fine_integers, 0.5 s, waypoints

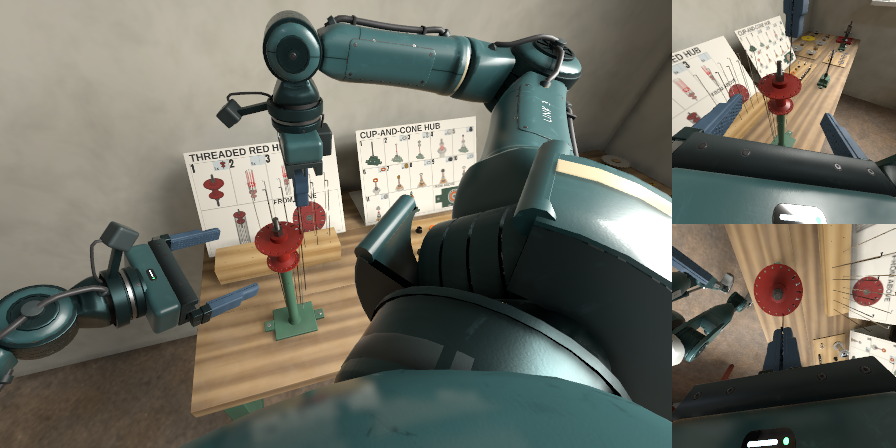R 332 -339 374, 3 2 -100, 76 -65 1, 1. L 373 -209 314, -17 -92 -34, -94 25 -21, 110. Base. Head -55 43. Camera 76 -68 658, 42 -60 -68, -82 -57 0
33193,-33927,37436,-28500,-13051,-503,135,37256,-20927,31386,11370,-17323,10479,11000,0,0,0,-9652,7498

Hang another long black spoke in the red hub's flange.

33302,-33882,31034,-28514,-13043,-454,34,37261,-20924,31381,11367,-17318,10480,11000,-15,3,-1,-9636,7497
